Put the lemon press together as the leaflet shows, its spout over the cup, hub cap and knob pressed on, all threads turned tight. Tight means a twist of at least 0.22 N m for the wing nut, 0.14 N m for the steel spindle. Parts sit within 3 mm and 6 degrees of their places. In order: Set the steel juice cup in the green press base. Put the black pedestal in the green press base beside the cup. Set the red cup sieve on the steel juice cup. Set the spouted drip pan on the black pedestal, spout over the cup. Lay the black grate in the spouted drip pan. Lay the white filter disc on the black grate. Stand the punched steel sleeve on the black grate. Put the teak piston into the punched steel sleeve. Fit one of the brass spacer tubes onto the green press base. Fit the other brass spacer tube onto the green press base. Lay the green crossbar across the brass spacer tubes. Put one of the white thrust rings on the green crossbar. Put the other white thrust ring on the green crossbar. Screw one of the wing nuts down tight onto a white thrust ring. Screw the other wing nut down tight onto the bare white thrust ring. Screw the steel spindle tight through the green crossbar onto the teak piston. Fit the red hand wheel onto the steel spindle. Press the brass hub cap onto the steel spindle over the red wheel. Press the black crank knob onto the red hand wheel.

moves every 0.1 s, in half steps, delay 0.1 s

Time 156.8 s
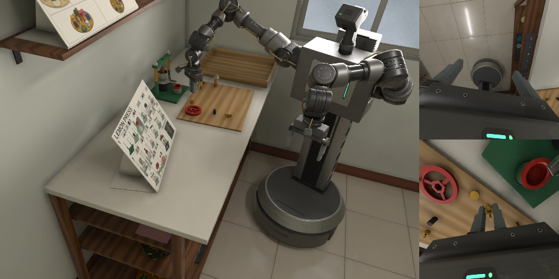C538 R490735658500600500432500573017e531631692 L596693488500600500421500561110e656618512

R496494500500460500500
R490484501500476500500
R478470502500484500500
R466454502500482500500
R454440503500478500500
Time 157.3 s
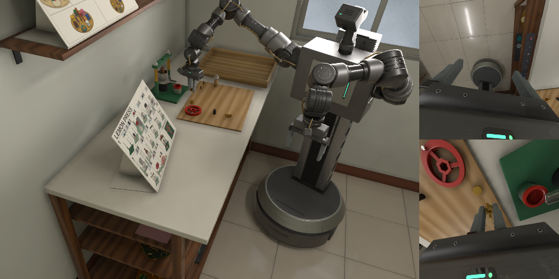C538 R488732658500600500415500552017e531628690 L596693488500600500421500561110e656618512

R444428502500472500500
R436422503500468502500
R432420503500466502500
R428420503500466500500
R426424505500466500500
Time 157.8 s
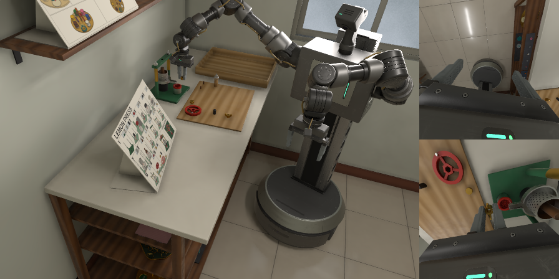C538 R474714659500600500404500529017e532620678 L596693488500600500421500561110e656618512

R424428505500466500500
R422430506500468502500
R424434505500468502500
R424440505500470502500
R432450505500474500500
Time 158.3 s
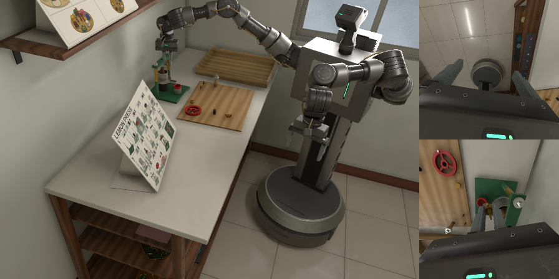C538 R454696661500600500400500500017e526621658 L596693488500600500421500561110e656618512

R442460504500478500500
R456472503500484502500
R472482504500490502500
R486488505498494500500
hold
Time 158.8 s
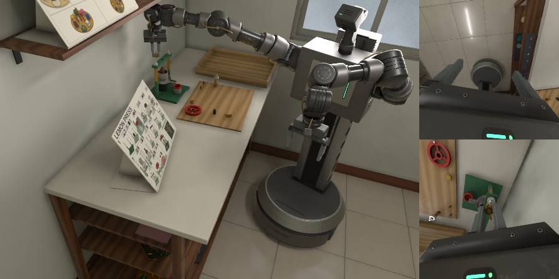C538 R441686661500600500402500482017e517638652 L596693488500600500421500561110e656618512

R498500502
hold
hold
hold
hold
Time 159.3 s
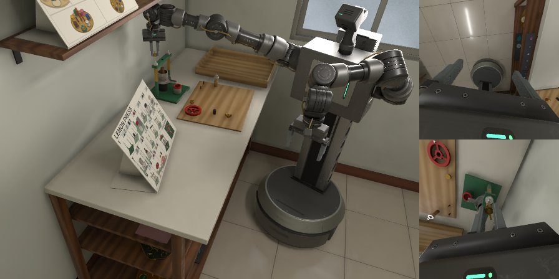C538 R441686661500600499402500481017e516642653 L596693488500600500421500561110e656618512

hold
R502518498502498500500
R502536496e510476497
R500536496e510478503
R500526498500500502500e502490502
R500516500
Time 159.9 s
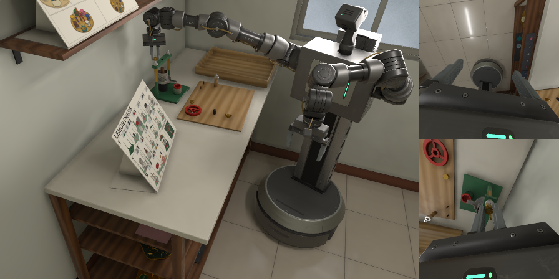C538 R441692661501600501402501480017e517639653 L596693488500600500421500561110e656618512

R500514500
R500510498
R500508500
R502504500
hold
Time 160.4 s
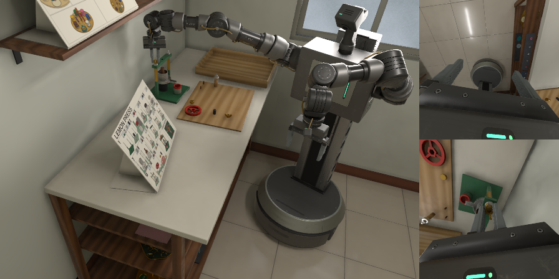C538 R440695661500600500402500481017e517639653 L596693488500600500421500561110e656618512

hold
R502502500500544500500
R502502500500590500500
R502504500498616500500e493520492
R502504498498620500500e496512496
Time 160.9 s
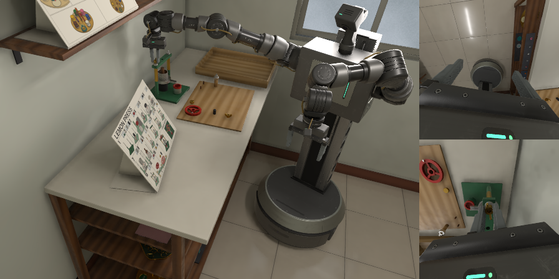C538 R440695661500600500402499519017e517640652 L596693488500600500421500561110e656618512

R502504498498620500500e498504500
R502504500500618498500e500500502
R502504500500618498500e500500502
R502504500500620498500e500500502
R502504498500620500500e498502498
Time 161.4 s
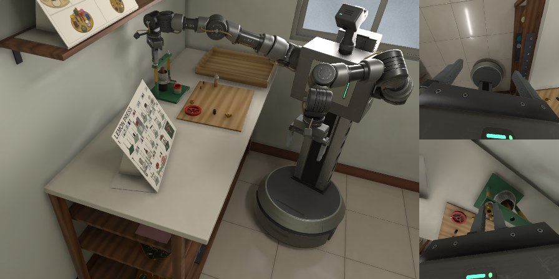C538 R440695661499600500467499594017e516641652 L596693488500600500421500561110e656618512

R502504498498618500500e500502498
R502504498498618500500e500500500
R502504498498618498500e500500504
R502504498500620498500e500502500
R502504498500620498500e500500500
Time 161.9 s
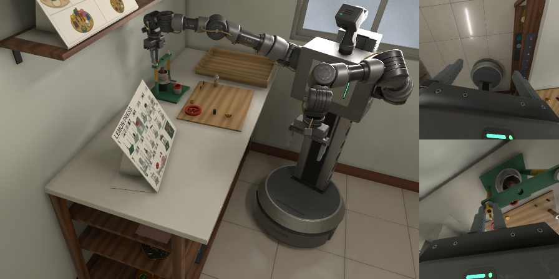C538 R440695661499600500572500570017e516642652 L596693489500600500421500561110e656618512

R502504498498618500500e498502500
R502504498498618500500e500504498
R502502498500620498500e500504500
R502502496500618498500e500500500
R502502496498618500500e500500498
